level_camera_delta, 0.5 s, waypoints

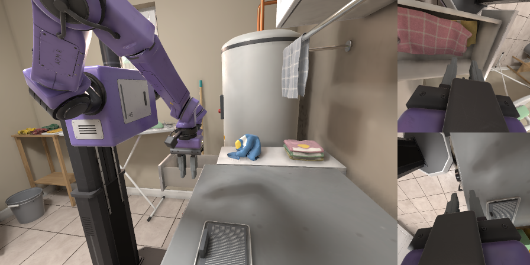R -50 269 527, -3 100 0, 97 2 -23, 25. L -78 335 967, -32 94 8, -92 -33 22, 29. Base. Camera 1222, -2 25 97, 100 6 0

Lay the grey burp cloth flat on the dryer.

R602477529489500451503 L664415407485500435500 B500500500
